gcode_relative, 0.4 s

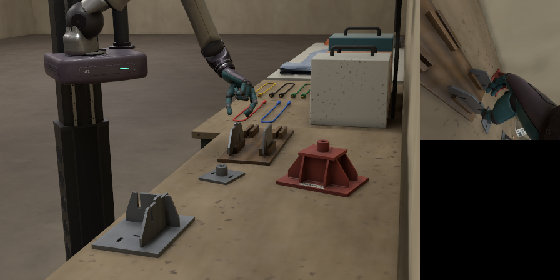R 324 399 129, 39 -38 -84, 70 72 0, 39, tips 15 20 125, 24 73 126, 6 73 126, -10 40 66, -21 39 60. Base. Camera 1930 -482 521, -87 42 -26, 44 90 -2

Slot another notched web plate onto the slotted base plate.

G91 G1 X13.8 Y-12.8 Z-27.9 A0.0 B0.0 C0.0 S21.9
M100 (thumb) 0.1 4.7 0.0
M100 (index) 0.0 -6.6 0.0
M100 (middle) 0.0 -6.6 0.0
